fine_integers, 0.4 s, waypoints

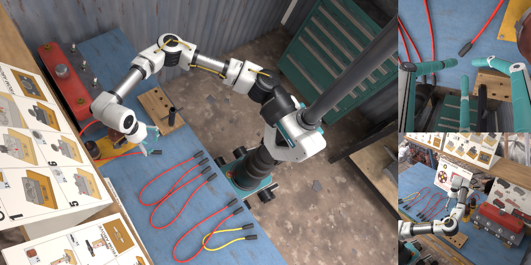R 516 -240 111, -30 9 -95, -29 -96 0, 30, tips 0 -21 199, 19 11 199, -18 11 199. Camera 664 140 1218, -29 -28 -91, -87 47 13
51553,-23998,11057,-30240,4423,4887,2983,0,-2112,19934,1856,1075,19937,-1832,1099,19916

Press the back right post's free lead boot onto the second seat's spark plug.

50846,-24128,7207,-29437,5137,4547,3406,0,-2312,19934,2056,1175,19936,-2032,1199,19916
